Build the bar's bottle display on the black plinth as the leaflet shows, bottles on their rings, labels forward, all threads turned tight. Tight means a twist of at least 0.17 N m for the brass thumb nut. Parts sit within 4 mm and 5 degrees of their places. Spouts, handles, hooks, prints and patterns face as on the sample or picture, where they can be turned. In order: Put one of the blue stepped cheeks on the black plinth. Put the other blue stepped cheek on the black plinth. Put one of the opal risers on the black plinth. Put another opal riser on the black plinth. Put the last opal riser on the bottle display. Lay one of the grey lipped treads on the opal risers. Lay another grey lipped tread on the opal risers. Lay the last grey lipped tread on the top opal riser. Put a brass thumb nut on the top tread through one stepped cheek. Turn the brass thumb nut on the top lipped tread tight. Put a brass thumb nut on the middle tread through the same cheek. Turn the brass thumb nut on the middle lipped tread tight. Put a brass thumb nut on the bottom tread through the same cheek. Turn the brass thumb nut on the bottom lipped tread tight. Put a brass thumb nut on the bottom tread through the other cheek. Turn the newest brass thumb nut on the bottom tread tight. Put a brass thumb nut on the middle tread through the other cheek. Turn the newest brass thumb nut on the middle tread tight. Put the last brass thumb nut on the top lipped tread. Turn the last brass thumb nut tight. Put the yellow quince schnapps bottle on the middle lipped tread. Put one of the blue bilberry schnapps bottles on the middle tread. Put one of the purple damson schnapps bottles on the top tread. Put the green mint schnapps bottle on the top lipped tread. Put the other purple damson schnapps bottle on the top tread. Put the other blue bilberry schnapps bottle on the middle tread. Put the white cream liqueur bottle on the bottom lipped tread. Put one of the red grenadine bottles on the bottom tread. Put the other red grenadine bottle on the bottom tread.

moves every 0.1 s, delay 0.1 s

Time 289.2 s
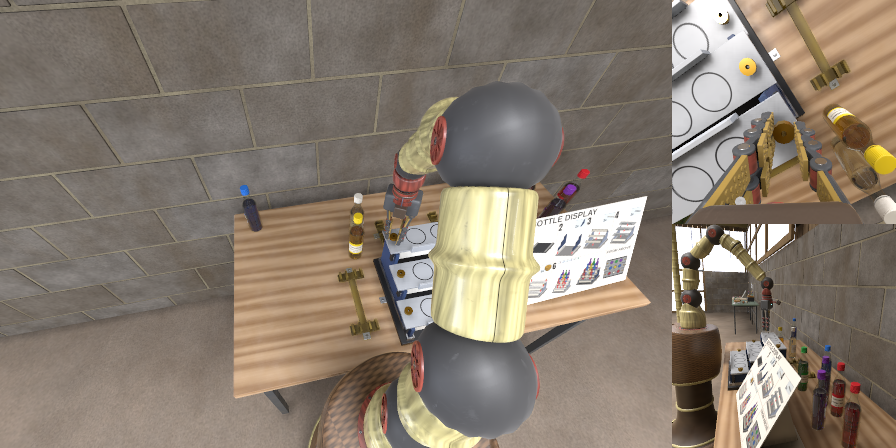C551 R546684389499600500405500531022e541545310

R502502507
R502504506
R501505502
R500505499
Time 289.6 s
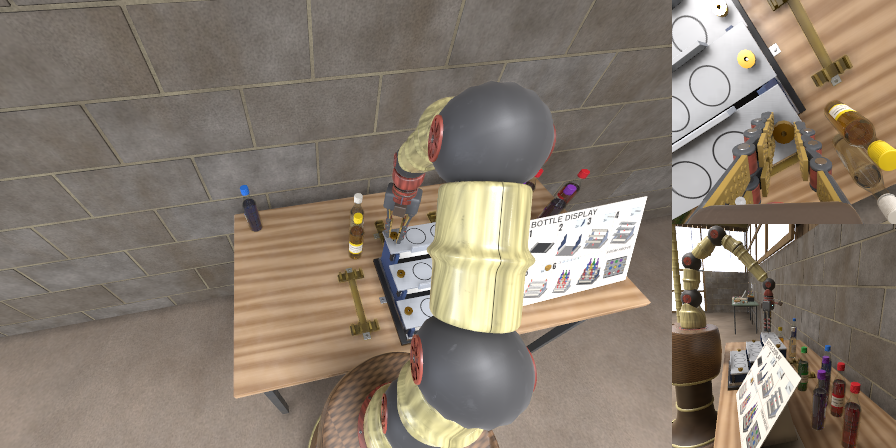C551 R547686391500600499405501531022e541546312

R500504498
hold
R499500499
hold
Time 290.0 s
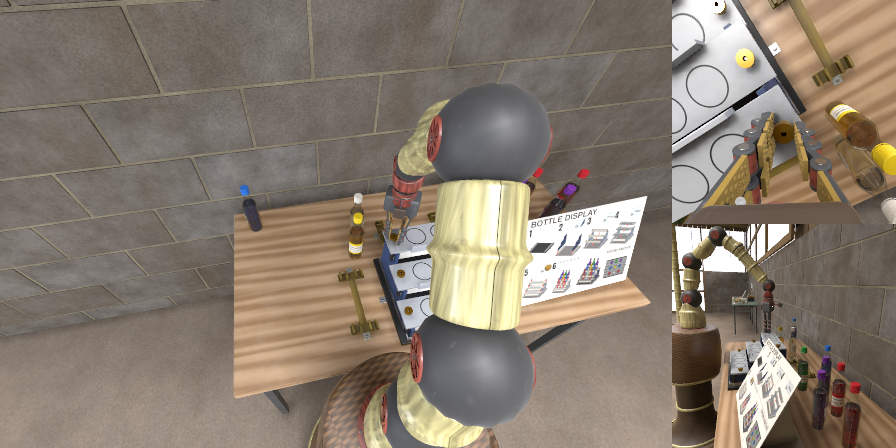C551 R547687391500600500405500531022e541547314

hold
R499500499501525500500
R499500499501550500500
R500500500500560500500
